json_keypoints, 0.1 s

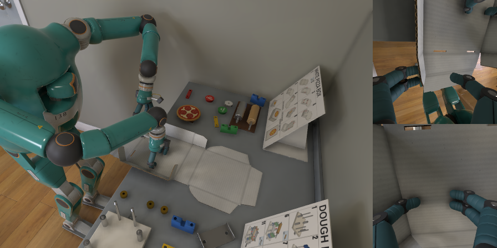R 515 27 6, 1 3 -100, 5 100 3, 52, tips 0 -35 132, 12 35 135, -12 35 135. L 372 161 53, 1 -37 -93, -3 -93 36, 54, tips 0 36 134, 12 -34 135, -12 -35 135. Base. Camera 790 -546 798, -21 70 -68, 94 34 7
{"right": {"points": [514.0, 23.7, 126.3, 513.1, -8.8, 5.2, 516.5, 63.3, 7.4], "thumb": [0.0, -34.7, 131.6], "index": [11.5, 34.5, 134.7], "middle": [-11.5, 34.5, 134.7]}, "left": {"points": [370.9, 204.5, 164.4, 370.7, 126.4, 66.2, 372.6, 194.9, 39.3], "thumb": [0.0, 36.3, 133.9], "index": [11.5, -34.2, 135.3], "middle": [-11.5, -34.5, 135.2]}, "base": [0.0, 0.0, 0.000]}

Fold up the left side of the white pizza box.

{"right": {"points": [513.5, 26.5, 117.3, 511.9, -13.2, -3.2, 516.0, 68.6, -2.3], "thumb": [0.0, -35.7, 133.6], "index": [11.5, 43.3, 138.5], "middle": [-11.5, 43.4, 137.6]}, "left": {"points": [363.3, 179.3, 169.4, 362.7, 101.0, 71.2, 364.6, 169.9, 44.2], "thumb": [0.0, 36.7, 133.8], "index": [11.5, -35.0, 135.4], "middle": [-11.5, -34.1, 135.2]}, "base": [-0.2, -0.1, 0.000]}
